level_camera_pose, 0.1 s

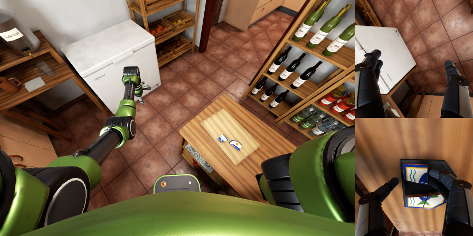R 615 947 0, -6 100 -4, 82 7 56, 63, tips 0 -40 145, 12 40 147, -12 40 147. L -255 773 616, -2 88 48, 4 48 -88, 126, tips 0 75 145, 12 -74 147, -12 -74 147. Base. Camera 997, 0 88 47, 100 0 0
R654737250494600496582507556063t500500500i500500500m500500500 L436693404498588548504548412126t500500500i500500500m500500500 B500500500

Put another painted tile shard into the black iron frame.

R654736250494600496582507556063i500499500
